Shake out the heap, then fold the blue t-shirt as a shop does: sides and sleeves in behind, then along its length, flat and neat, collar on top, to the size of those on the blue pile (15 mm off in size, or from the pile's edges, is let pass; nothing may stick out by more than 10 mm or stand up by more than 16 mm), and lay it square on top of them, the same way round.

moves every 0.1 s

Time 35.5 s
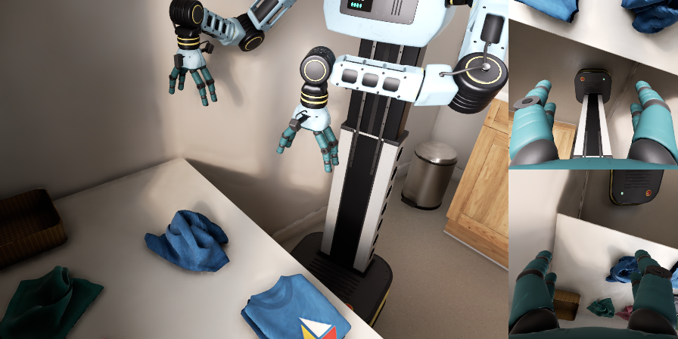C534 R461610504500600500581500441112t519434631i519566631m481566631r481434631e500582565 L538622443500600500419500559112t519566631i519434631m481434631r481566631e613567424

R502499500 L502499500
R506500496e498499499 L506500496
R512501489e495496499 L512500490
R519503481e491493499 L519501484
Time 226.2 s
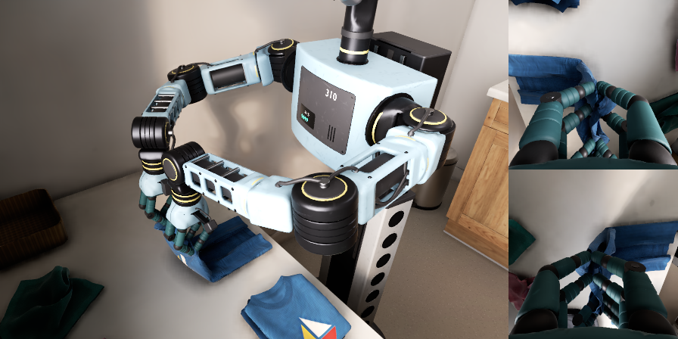C534 R454652418502600497583500555000t518490629i519505628m481507628r481492629e461600496 L471655399497600503426500433000t519511629i519495627m481492629r481508629e531588350

R501500500500501500500
hold
R503499501 L503499501
R506499502 L506499502
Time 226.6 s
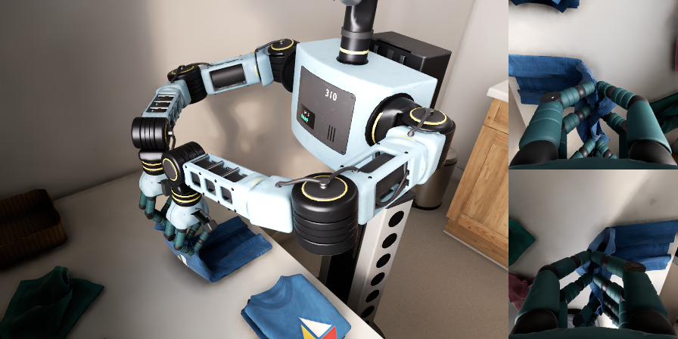C534 R454652418502600497584500554000t518490629i519505628m481507628r481492629e461600496 L471655399497600503426500433000t519511629i519495627m481492629r481508629e531588350

R511498505500499500500 L511498504500501500500
R518498508500498500500 L516498507500502500500
R523498511500497500500 L521498509499503500500
R526499512500496500500 L524499510499504500500
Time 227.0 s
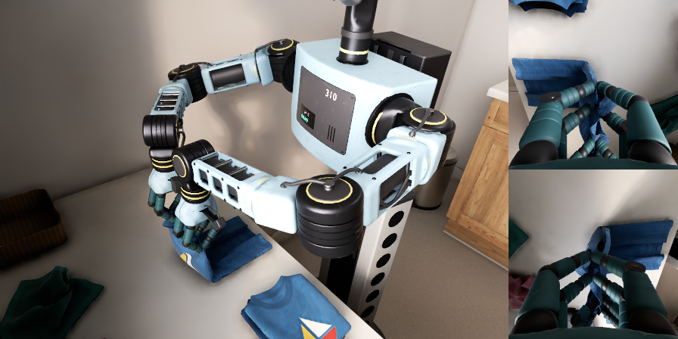C534 R460651421502600497583500556000t518490629i519505628m481507628r481492629e461601498 L477655401497600502424500435000t519511629i519495627m481492629r481508629e533588348

R527501514500496500500 L525501511500504500500
R527503515500495500500 L524503513500504499500
R526506516501495500500 L522505514500504499500
R525508517501495500500 L521506514500504499500
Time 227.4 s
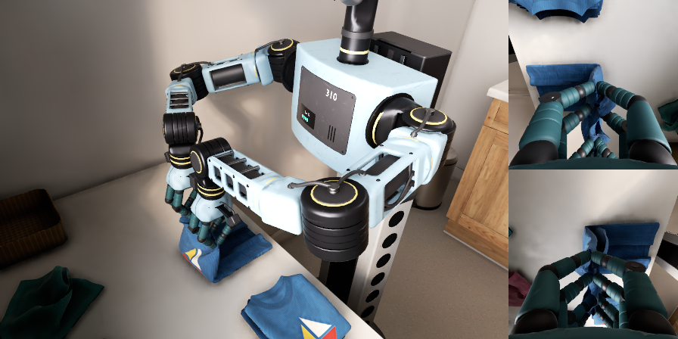C534 R467652425502600497580500560000t518490629i519505628m481507628r481492629e461602503 L483656405498600502422500438000t519511629i519495627m481492629r481508629e534588347

R523509517501496500500 L519508514500505500500
R521510517500496500500 L518509513500505500500
R519510515 L516509513500504500500
R516510513500497500500 L513508511500504500500
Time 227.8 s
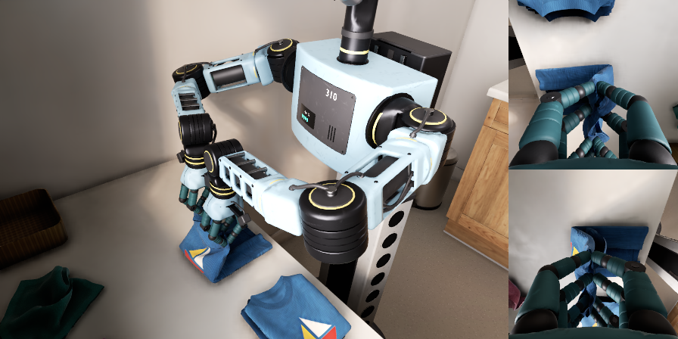C534 R475656431502600497577501564000t518490629i519505628m481507628r481492629e462603508 L490659410498600502418499442000t519511629i519495627m481492629r481508629e534590347

R513508510 L510507509
R510506508500497499500 L508505506501503500500
R506504505 L506503504
hold
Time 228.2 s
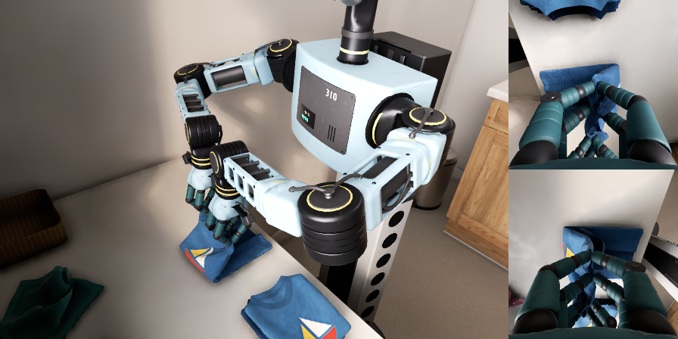C534 R478658434502600497575500566000t519490629i519505628m481507628r481492629e463605510 L492661412498600503417500445000t519511629i519495627m481492629r481508629e534591348

hold
L501500500
R501499500
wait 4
R501500499500500501500
hold
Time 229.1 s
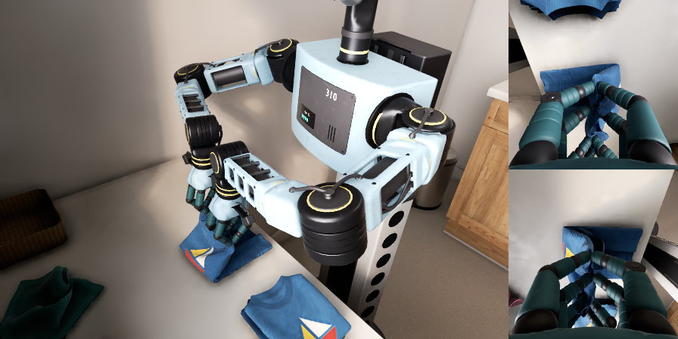C534 R478658434503600497575500566000t519490629i519505628m481507628r481492629e463605510 L492661412498600503416500445000t519511629i519495627m481492629r481508629e534591348

hold
R501499500
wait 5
R504501503 L503501502499501500500
R506503506500499500500 L505503504
